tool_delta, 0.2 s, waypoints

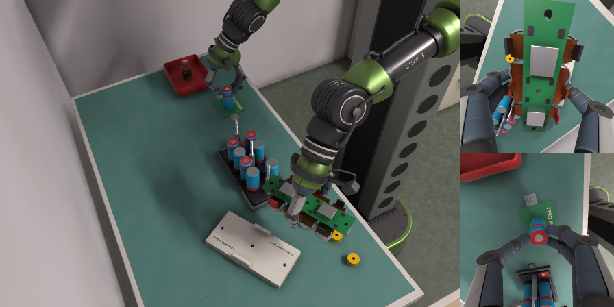R -57 783 907, 0 100 0, 95 0 30, 24, tips 0 -20 144, 12 21 146, -12 21 146. L 113 697 442, 0 100 0, -60 0 -80, 74, tips 0 45 145, 12 -46 147, -12 -46 147. Base. Camera 1557, -4 76 64, 100 6 0

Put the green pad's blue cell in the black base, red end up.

R500500500500500500484t500510497i500490497m500491497 L500500499500500500485t500482498i500515499m500515499 B500500500
